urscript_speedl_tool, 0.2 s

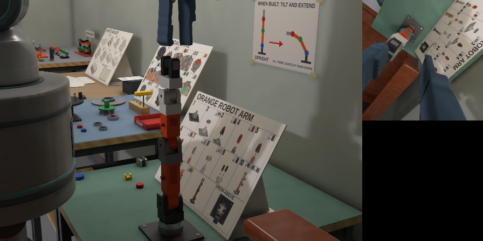R 8 111 1061, 3 100 0, 65 -2 76, 54. Base. Camera 567, 0 27 96, 100 0 0

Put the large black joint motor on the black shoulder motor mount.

speedl(in_tool([0.029, 0.138, 0.057, -0.01, 0.02, -1.27]), a=5)
rq_move(103)
set_base([0.000, 0.000, 0.00])
